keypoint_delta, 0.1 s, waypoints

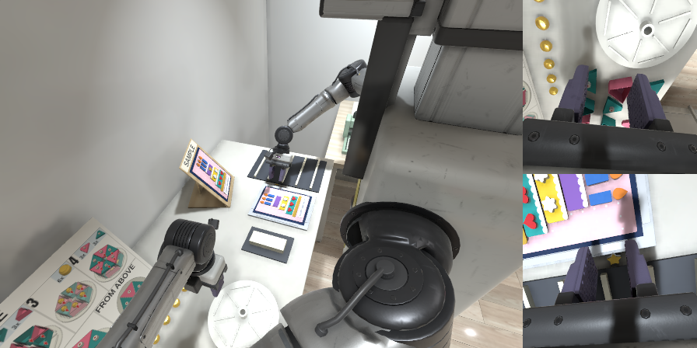R 36 710 773, -19 86 -48, -93 0 37, 33. L -147 579 271, 0 100 0, 94 0 -34, 44. Base. Camera 763, -2 67 74, 100 4 0

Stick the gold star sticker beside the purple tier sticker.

R498518501506499499505501497 L500500500499500500499499500 B499500500
